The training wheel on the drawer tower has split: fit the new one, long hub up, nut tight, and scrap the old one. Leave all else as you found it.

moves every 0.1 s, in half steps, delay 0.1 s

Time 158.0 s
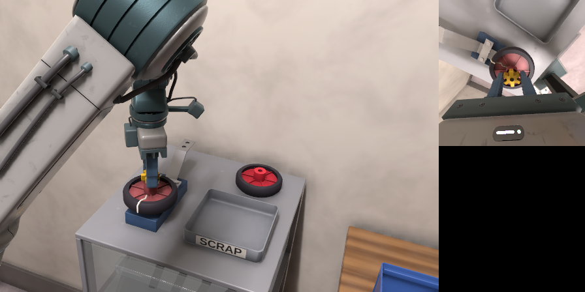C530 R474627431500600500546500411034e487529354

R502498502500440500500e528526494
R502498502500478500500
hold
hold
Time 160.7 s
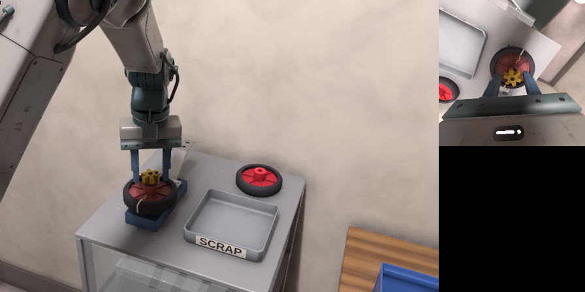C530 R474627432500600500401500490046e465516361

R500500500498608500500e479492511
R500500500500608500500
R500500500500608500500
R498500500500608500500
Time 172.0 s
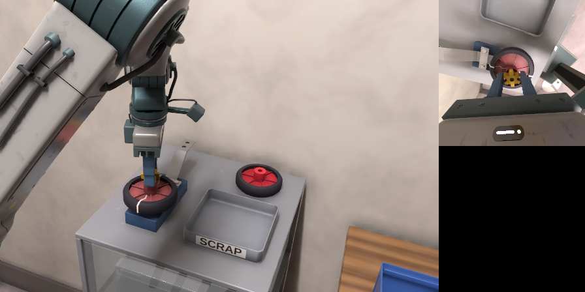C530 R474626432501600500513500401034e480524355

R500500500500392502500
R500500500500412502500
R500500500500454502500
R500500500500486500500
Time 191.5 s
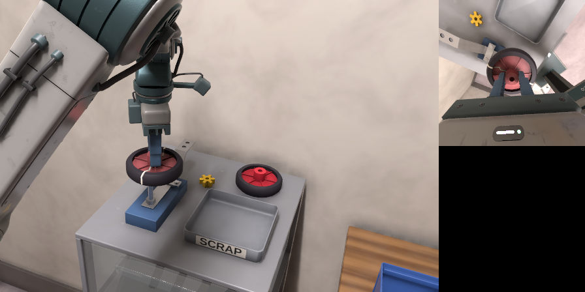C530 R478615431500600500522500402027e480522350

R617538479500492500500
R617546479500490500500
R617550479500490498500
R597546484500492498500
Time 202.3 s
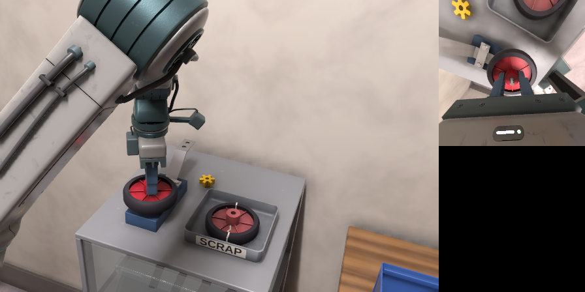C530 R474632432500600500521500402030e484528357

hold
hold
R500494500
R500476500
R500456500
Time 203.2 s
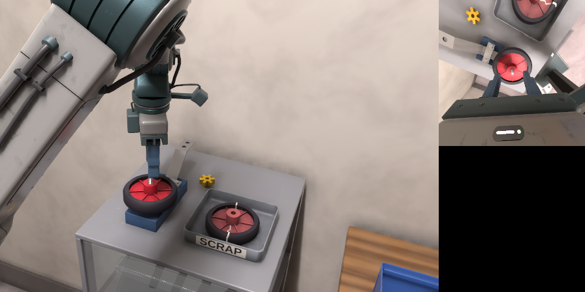C530 R476619433500600500520500402046e480523353

R568496570500506500500
R581514583500508500500
R583536585500508500500e544576574
R577554578500508498500e540582572
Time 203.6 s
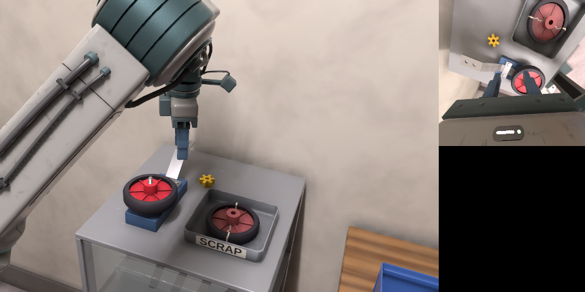C530 R490619448500600500515500401046e486531362

R562574561500508498500e532578562
R545584545500506498500e521566551
R523574525502504500500
R509554510
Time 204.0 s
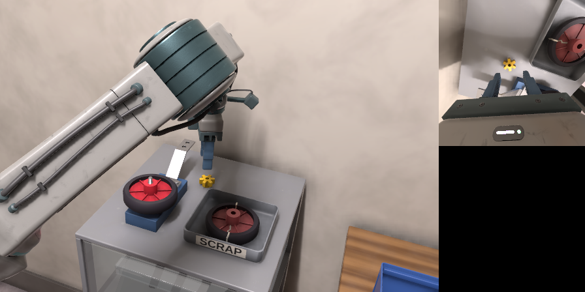C530 R502634460500600499510499401046e493548376

R502528500
R500510502500500498500
hold
hold
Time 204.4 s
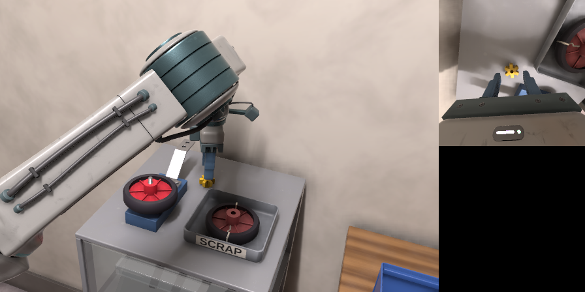C530 R502640461500600500509500400046e494551378

R500518498
R500536500500498500500
R500544502
R500536502
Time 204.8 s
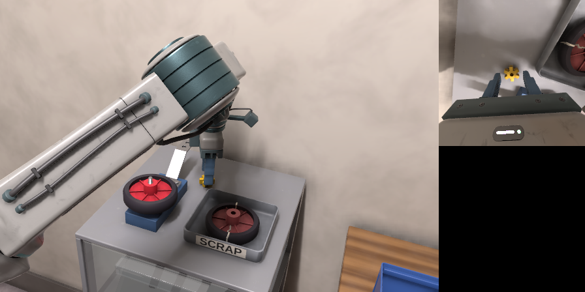C530 R503645461500600500510500401046e494553379

R500520500
R500508498
hold
hold
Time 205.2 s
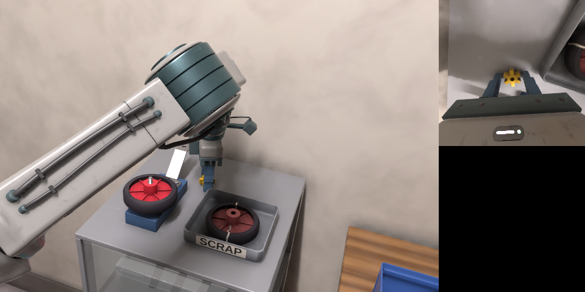C530 R503649461500600500510500401046e495555380

R500500500500498500460
R500500500500498500460
R500500500500500500465
hold
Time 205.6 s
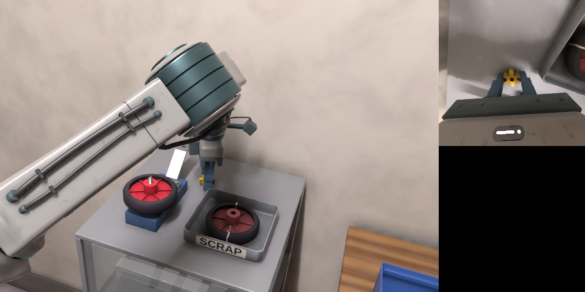C530 R503649461500600500511500401034e495555380

R500494500
R500476500500496500500
R498450498500490500500
R487422487502478500500
R470406470500466500500e491446454
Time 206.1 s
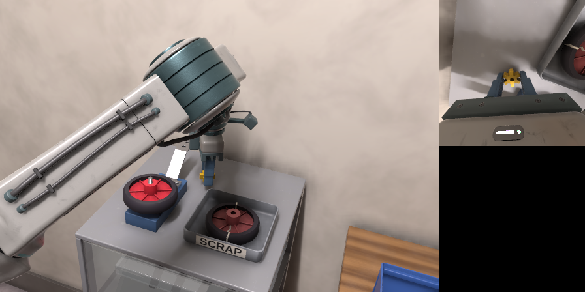C530 R503643460500600500514500401034e494553379

R451408449500454500500
R434422432500446502500
R419440419500444502500
R413458413498446500500
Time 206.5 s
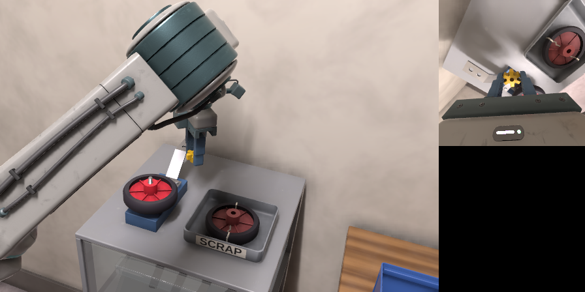C530 R493625451500600501545500410034e492539366

R421478420498456500500e482458437
R436494434498466502500
R460512458498478502500
R479524481498488502500
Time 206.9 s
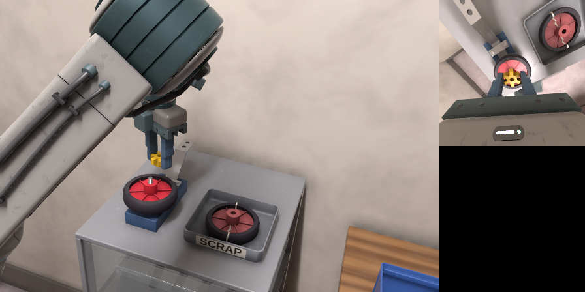C530 R477619434501600500571500430034e487529352

R492520496500496502500
hold
hold
hold
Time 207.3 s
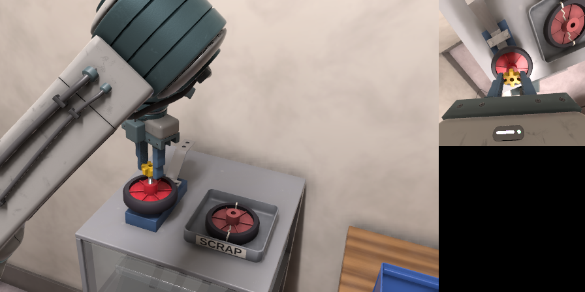C530 R474623432500600500575500434034e488529352

R500504500
R500508500
R500510500
R500510500
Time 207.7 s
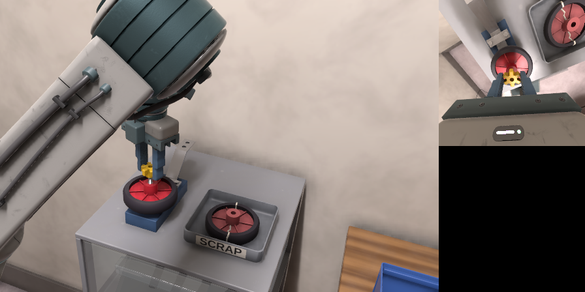C530 R474624432500600500575500434034e488530352

R500510500
R500510500
R500508500
R500506500
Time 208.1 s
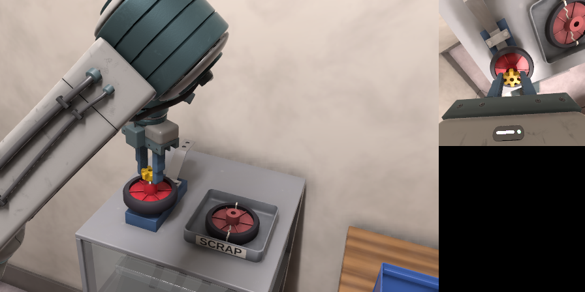C530 R474626432500600500575500434034e489531353

hold
hold
R500502500500544500500
R500502500500590500500
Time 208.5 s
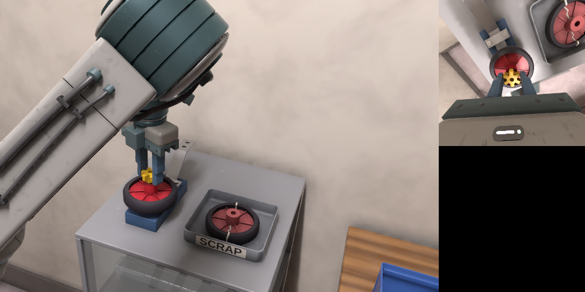C530 R474626431500600500575500434034e489531353

R500502500500608500500
R502502500500610500500
R502502500500610500500e461474512
R502502500500610500500
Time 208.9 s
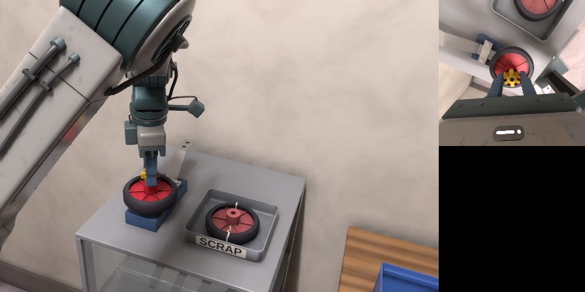C530 R474626431500600500513500401034e480524356

R500502500500608500500
R500502500498608498500
R500502500498610500500
R500502500500610500500
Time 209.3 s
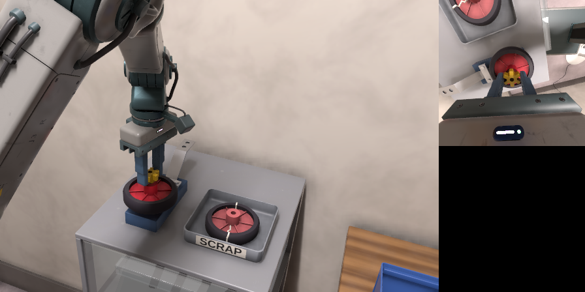C530 R474626432500600500437500422034e471519359

R500502500498608498500e469488514
R500502500498608500500
R500502498498608500500
R500502498498610500500
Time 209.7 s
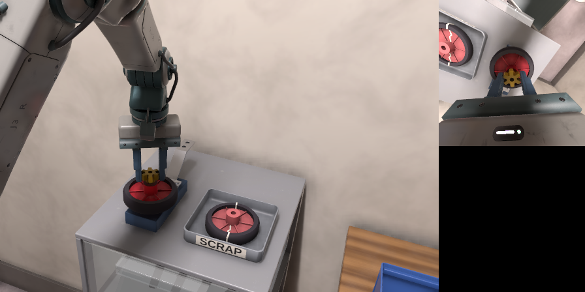C530 R474626432500600501400500501034e462515362

R500502498498610500500
R500502498498608500500
R500502500498608500500
R500502500498610500500
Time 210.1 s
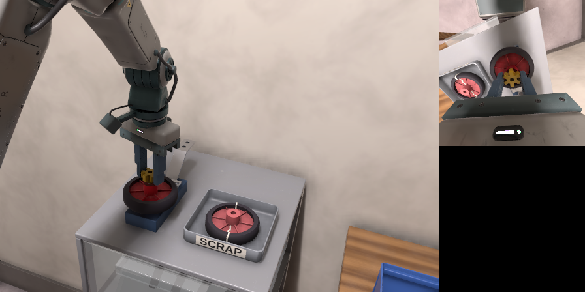C530 R474626432500600501425500566034e457514364

R500502500498610500500e484498509
R500502500498608500500
R500500500498608500500
R500500500498608500500
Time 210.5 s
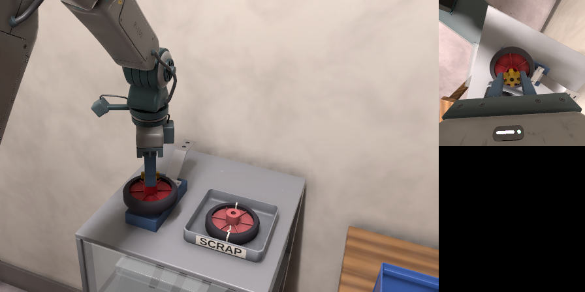C530 R474626432500600501496499600034e452513366

R500500500498608500500
R500500500498610500500
R500500500498610500500
R500500500498602500500
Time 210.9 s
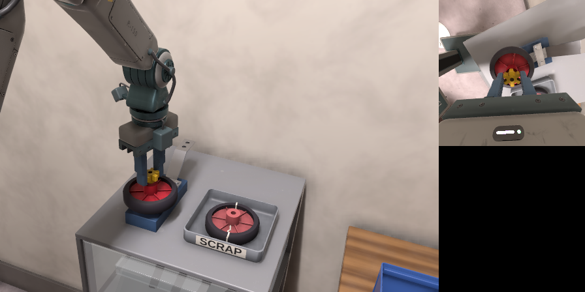C530 R474626432500600501576499565034e446512369

R500500500498564500500
hold
hold
hold
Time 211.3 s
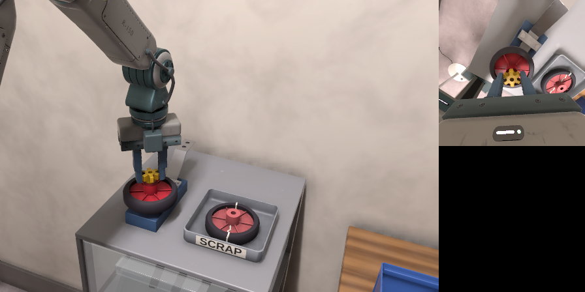C530 R474626432501600500595499532034e445512370

R500500500498500502512
hold
hold
R500500500500500500500
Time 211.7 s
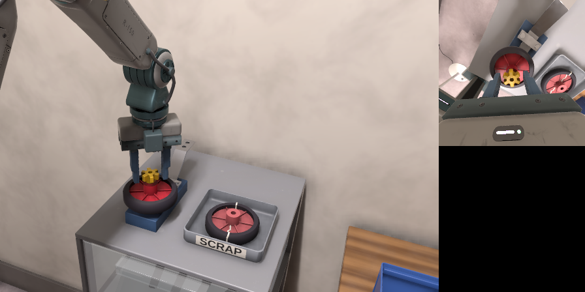C530 R474626432500600500595500532046e445512370

R500500500500476500500
R500500500500434500500
R502500500500402500500e525502489
R500500500500392502500
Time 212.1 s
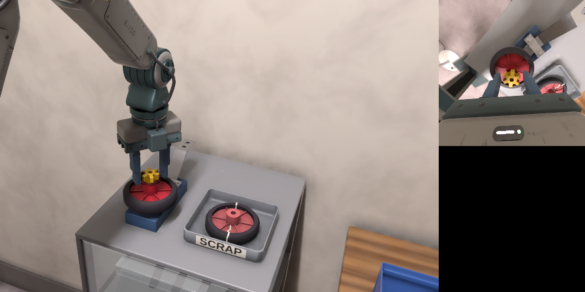C530 R474626432501600500574500567046e447513369

R500500498500392502500
R500500500500390500500
R500500500500390500500
R500500500500392502500
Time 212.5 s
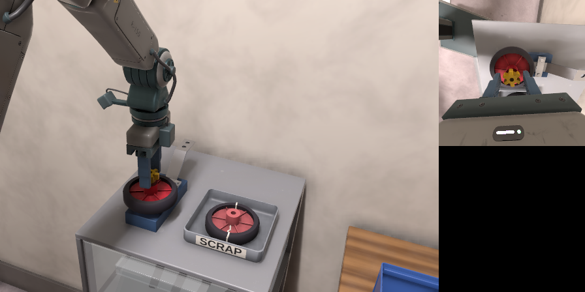C530 R474626432501600500502500600046e452513367

R500500500500392502500
R500500500500392500500
R500500500500392500500e529506486
R500500498500390502500
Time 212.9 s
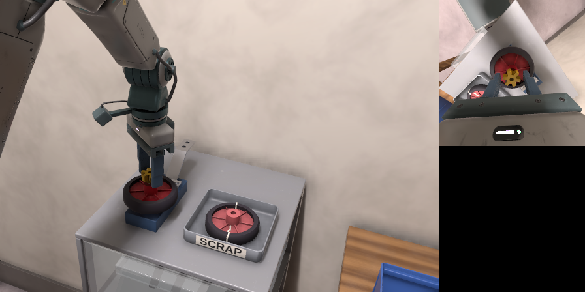C530 R474626432501600500430501571046e457514364

R502500498500390502500
R500500500500392500500
R498500502500392500500
R500500500500392502500
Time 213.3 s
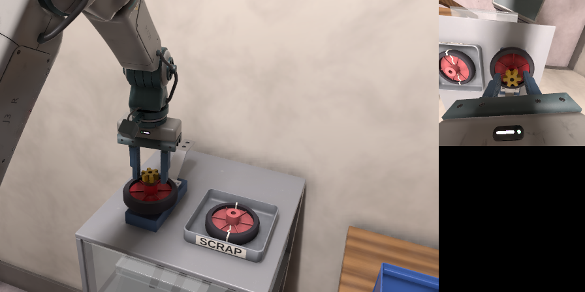C530 R474626432501600500400501509046e461515362

R502500500500392502500
R502500500502392500500e539514484
R498500500502390500500
R500500498500390500500
